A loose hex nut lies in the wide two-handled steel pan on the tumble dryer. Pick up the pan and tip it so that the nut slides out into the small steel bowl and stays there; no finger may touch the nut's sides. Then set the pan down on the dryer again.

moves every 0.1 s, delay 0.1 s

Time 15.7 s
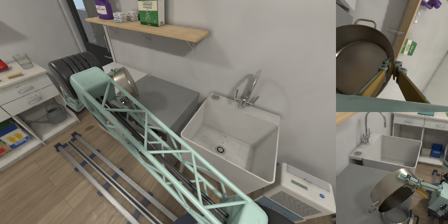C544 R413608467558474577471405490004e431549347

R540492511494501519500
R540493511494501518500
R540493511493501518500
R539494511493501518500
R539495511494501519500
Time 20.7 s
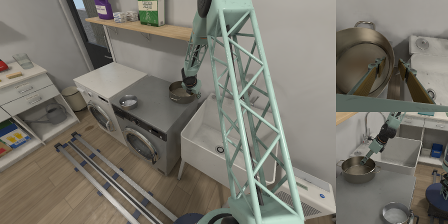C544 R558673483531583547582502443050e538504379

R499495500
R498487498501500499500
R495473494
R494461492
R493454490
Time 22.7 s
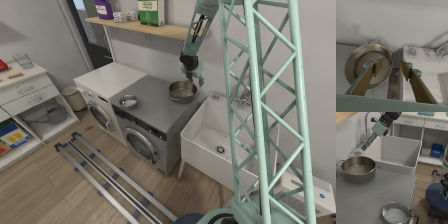C544 R554637478532582548582502443070e537481358

hold
hold
hold
hold
hold
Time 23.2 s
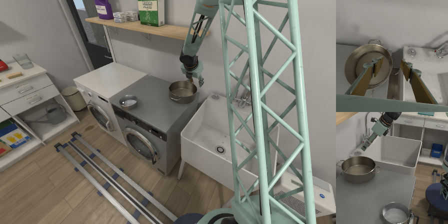C544 R554637478532582548582502443070e537481359

done
